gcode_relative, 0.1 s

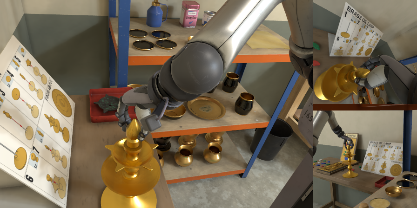R 532 37 246, 0 0 -100, 69 -72 1, 25, tips 13 19 105, 20 57 105, 5 57 105, -9 36 47. Base. Camera 549 392 578, -12 -79 -60, -99 7 10

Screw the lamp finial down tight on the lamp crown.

G91 G1 X0.6 Y-0.3 Z-0.1 A0.1 B-0.1 C1.1 S12.1
M100 (thumb) -0.8 -5.6 1.0
M100 (index) 0.4 2.9 0.5
M100 (middle) 0.0 3.6 0.6
